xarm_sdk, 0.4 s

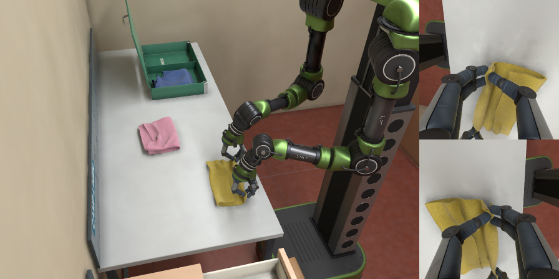R 420 -97 842, -9 0 -100, -99 8 9, 0, tips 0 -6 141, 12 8 144, -12 8 144. L 437 105 841, -9 0 -100, 100 3 -9, 0, tips 0 7 142, 12 -10 144, -12 -9 144. Base. Camera 814 1033 1953, -19 -74 -65, -97 24 1
right.set_servo_cartesian([420.0, -97.2, 842.2, 174.9, -0.3, -94.5])
right.set_gripper_position(0)
right.move_thumb(0.0, -5.8, 140.9)
right.move_index(11.5, 8.4, 144.3)
right.move_middle(-11.5, 8.0, 144.0)
left.set_servo_cartesian([436.6, 104.7, 841.5, -174.7, -0.2, 91.8])
left.set_gripper_position(0)
left.move_thumb(0.0, 6.8, 142.0)
left.move_index(11.5, -9.7, 144.5)
left.move_middle(-11.5, -9.1, 144.5)
base.move(0.0, 0.0, 0.0)

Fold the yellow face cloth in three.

right.set_servo_cartesian([443.5, -101.1, 853.5, 169.0, -1.1, -94.4])
right.move_thumb(0.0, 14.9, 128.2)
right.move_index(11.5, -11.6, 134.3)
right.move_middle(-11.5, -10.2, 134.5)
left.set_servo_cartesian([457.5, 101.9, 852.2, -168.7, -0.3, 91.7])
left.move_thumb(0.0, -16.7, 127.2)
left.move_index(11.5, 9.5, 135.2)
left.move_middle(-11.5, 10.0, 135.3)
base.move(0.0, -0.2, 0.0)
